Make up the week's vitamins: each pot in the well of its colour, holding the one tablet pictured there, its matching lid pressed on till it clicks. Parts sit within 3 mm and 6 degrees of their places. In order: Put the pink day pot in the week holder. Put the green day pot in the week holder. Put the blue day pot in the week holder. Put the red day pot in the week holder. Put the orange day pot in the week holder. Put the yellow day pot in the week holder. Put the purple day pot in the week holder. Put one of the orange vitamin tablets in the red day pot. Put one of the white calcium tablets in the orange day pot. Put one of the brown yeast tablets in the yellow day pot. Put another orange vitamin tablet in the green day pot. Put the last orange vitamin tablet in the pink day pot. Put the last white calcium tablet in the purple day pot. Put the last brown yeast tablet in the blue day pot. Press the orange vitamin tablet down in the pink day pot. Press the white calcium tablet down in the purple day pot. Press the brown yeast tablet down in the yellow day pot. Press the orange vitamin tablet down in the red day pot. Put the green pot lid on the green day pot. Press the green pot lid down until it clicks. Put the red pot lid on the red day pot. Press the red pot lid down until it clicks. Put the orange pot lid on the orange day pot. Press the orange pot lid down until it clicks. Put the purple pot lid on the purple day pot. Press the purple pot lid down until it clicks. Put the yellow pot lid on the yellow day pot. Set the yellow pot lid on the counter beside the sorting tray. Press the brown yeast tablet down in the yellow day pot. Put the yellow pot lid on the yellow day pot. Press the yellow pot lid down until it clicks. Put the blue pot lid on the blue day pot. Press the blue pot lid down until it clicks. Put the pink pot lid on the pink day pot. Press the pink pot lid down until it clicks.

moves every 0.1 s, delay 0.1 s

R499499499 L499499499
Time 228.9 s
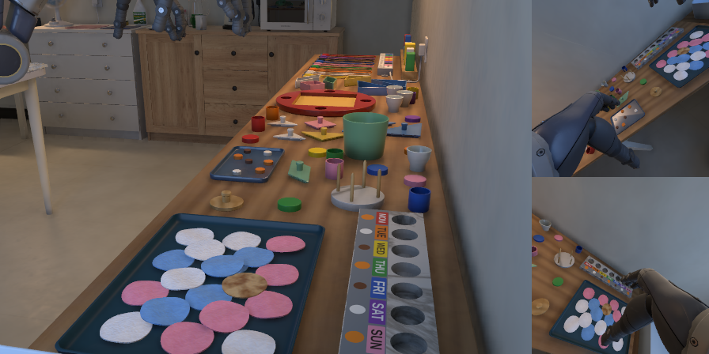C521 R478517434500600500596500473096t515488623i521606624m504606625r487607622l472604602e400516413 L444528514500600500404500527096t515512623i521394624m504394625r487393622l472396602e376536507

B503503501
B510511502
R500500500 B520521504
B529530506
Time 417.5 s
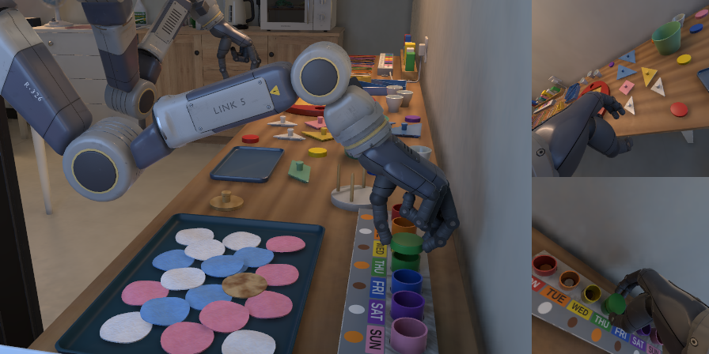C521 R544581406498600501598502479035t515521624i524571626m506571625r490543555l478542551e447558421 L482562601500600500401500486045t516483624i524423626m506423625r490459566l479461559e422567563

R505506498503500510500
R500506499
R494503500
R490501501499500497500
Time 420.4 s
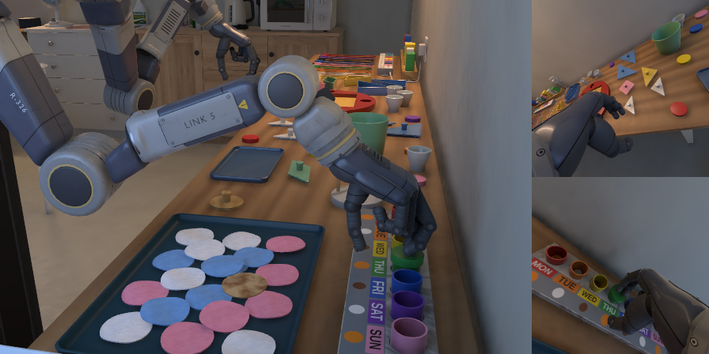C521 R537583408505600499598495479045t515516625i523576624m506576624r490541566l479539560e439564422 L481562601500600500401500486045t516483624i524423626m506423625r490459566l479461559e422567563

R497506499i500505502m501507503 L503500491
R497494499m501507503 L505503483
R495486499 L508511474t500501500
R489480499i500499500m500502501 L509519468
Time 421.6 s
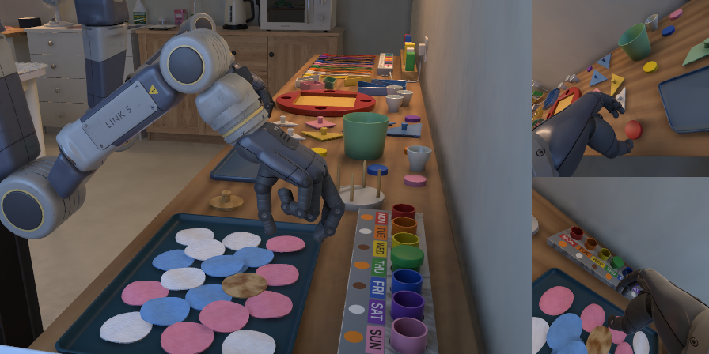C521 R507577406500600500598500479048t515516625i523578625m506578625r490541566l479539560e423572423 L490584572500600500401500486050t515486624i524420626m506420625r490459566l479461559e418576529

hold
hold
hold
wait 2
L499499501
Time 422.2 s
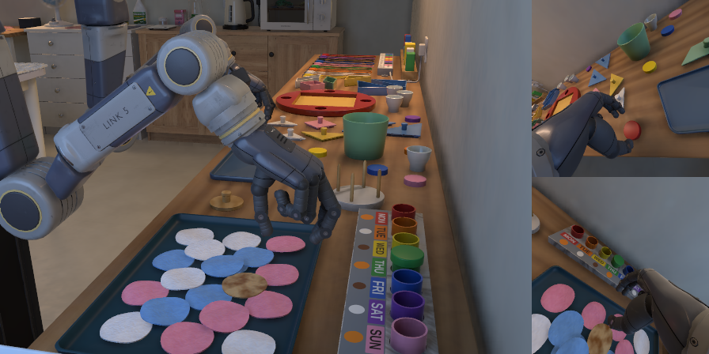C521 R507577406500600500598500479048t515516625i523578625m506578625r490541566l479539560e422573423 L490584572500600500401500486050t515486624i524420626m506420625r490459566l479461559e418576528

hold
hold
hold
L499512500
L499524500
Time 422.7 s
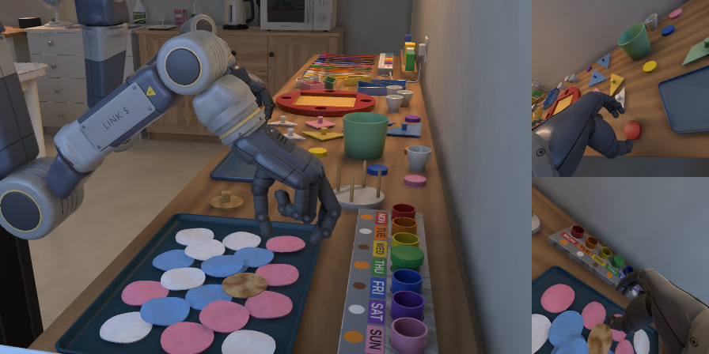C521 R507577406500600500598500479048t515516625i523578625m506578625r490541566l479539560e422573423 L490584572500600500401500486050t515486624i524420626m506420625r490459566l479461559e418576528

L499522500
L499514500t500496500i500505500m500504500
L499507500t500495500m500505500
L499503500t500495500i500506500m500505500
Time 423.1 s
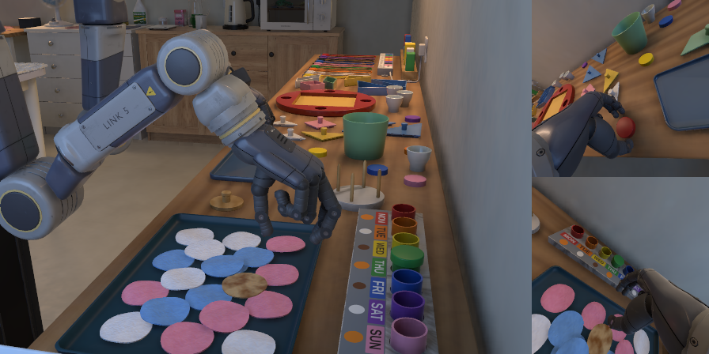C521 R507577406500600500598500479048t515516625i523578625m506578625r490541566l479539560e422573423 L490593572500600500401500486049t515485624i524422626m506421625r490459566l479461559e416576522

Lt500496500i500506500m500505500
Lt500496500i500506500m500505500
Lt500496500i500507500m500505500
L499499499t500498500i499503500m500501500
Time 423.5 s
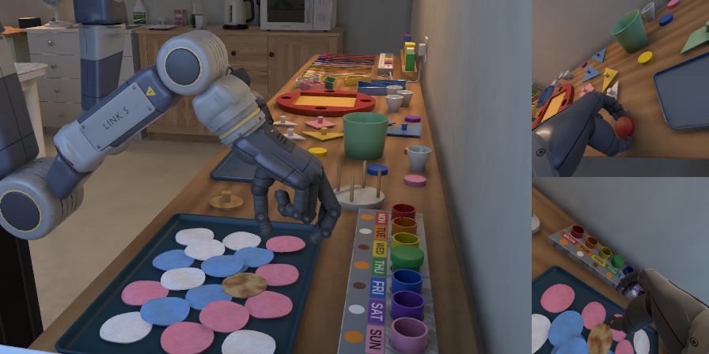C521 R507577406500600500598500479048t515516625i523578625m506578625r490541566l479539560e422573423 L490594572500600500401500486038t515481624i524428626m506428625r490459566l479461559e416576521

L500492497t501493499i499504499m500502499r500500499l500500499
L503483493500501500500t501487497i499505498m500504498r500500497l500500497
L509478482500503500500t501486497i499507498m500505498l501500497
L515477469500504500500t501486497i499508498m500506498r500500497
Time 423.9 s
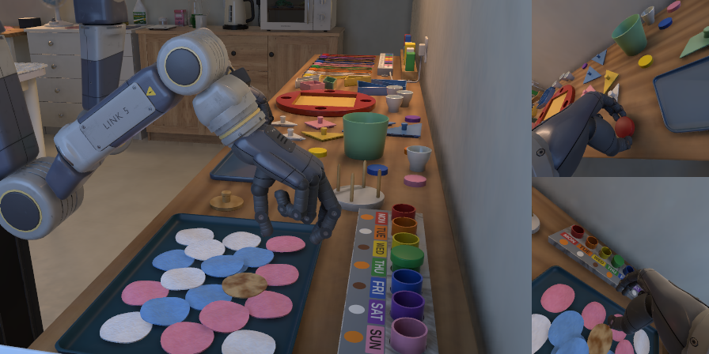C521 R507577406500600500598500479048t515516625i523578625m506578625r490541566l479539560e422573423 L491590571500600500401500487036t515480624i524429626m506429625r490459564l478461558e417576523

L519480460500504500500i499509498r500500497l501499498
L521483456500503500500l501499498
L521486454500503500500r500500497l500500498
L522488454500504500500l500500498
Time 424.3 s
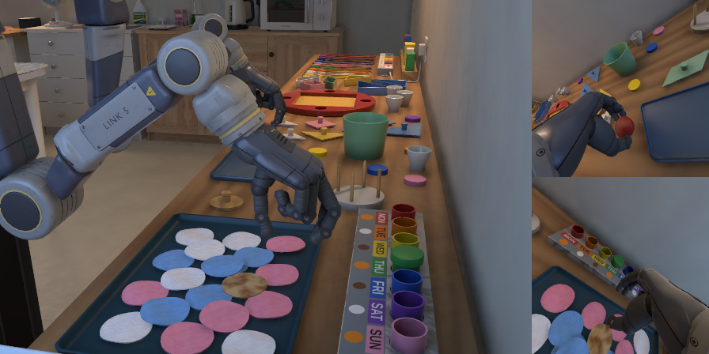C521 R507577406500600500598500479048t515516625i523578625m506578625r490541566l479539560e422573423 L499582554500600500400500492035t515479624i524429626m506429625r490459561l479460555e417576528

L522490454499504500500r500499497l500500498
L522491453499503500500e520496526
L522492453500503499500e527494527
L522493454500503499500r499499498l500499499
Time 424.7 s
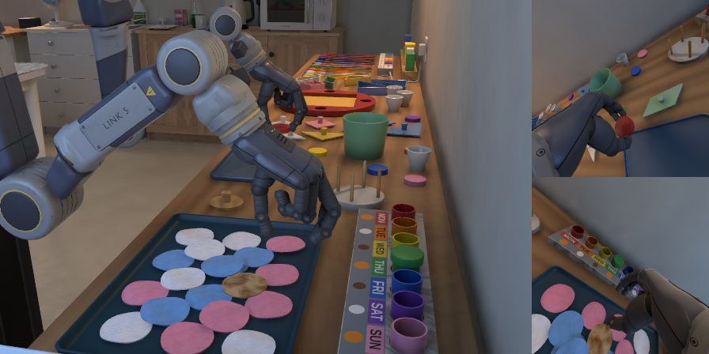C521 R507577406500600500598500479048t515516625i523578625m506578625r490541566l479539560e422572423 L508578536499600500400499497035t515479624i524429626m506429625r490459558l479460553e424575538

L523494453499503500500
L523494452499503500500
L522494453499503499500r500499499l500499499
L522495453499503499500
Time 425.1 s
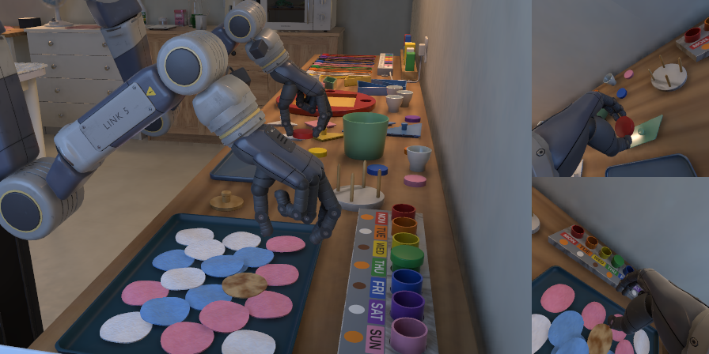C521 R507577406500600500598500479048t515516625i523578625m506578625r490541566l479539560e422573423 L519574512499600501400499502035t515479624i524429626m506429625r490458556l478459551e442571546

L522496453499503500500
L522497453500503500500
L523498453500503499500e536480485
L523498453499503499500
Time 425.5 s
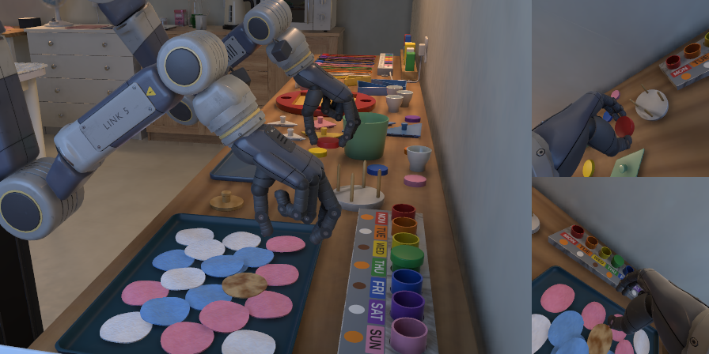C521 R507577406500600500598500479048t515516625i523578625m506578625r490541566l479539560e422573423 L530573491499600501400499507035t515479624i524429626m506429625r490457556l478458551e460563542

L522499454499504499500
L522500454499504499500
R499499500 L523502453500504499500
L523504454500504499500
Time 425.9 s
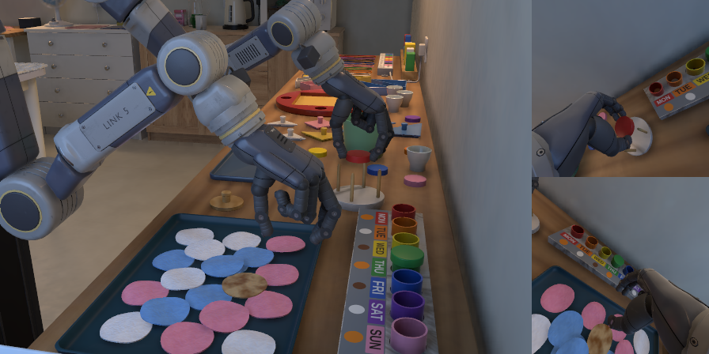C521 R507577406500600500598500479048t515516625i523578625m506578625r490541566l479539560e422573423 L539573472500600500401500512035t515479624i524429626m506429625r490457556l478458551e473554532

L522507456499503500500
L519510460499503500500
L514513471499504499500
L509515483500503499500
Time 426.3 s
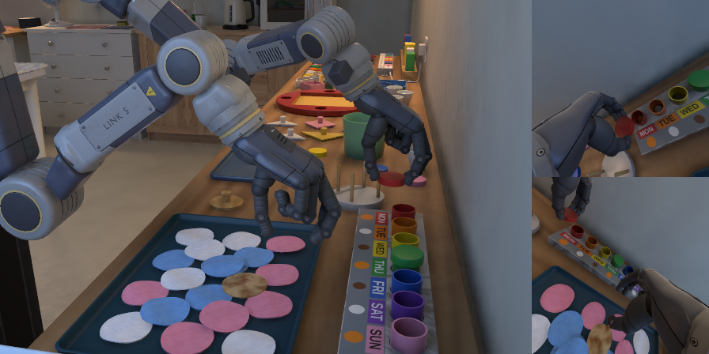C521 R507577406500600500598500479048t515516625i523578625m506578625r490541566l479539560e422573423 L550576449499600500402499518035t515479624i524429626m506429625r490457556l478458551e480545517

L504510494500502499500
hold
hold
hold
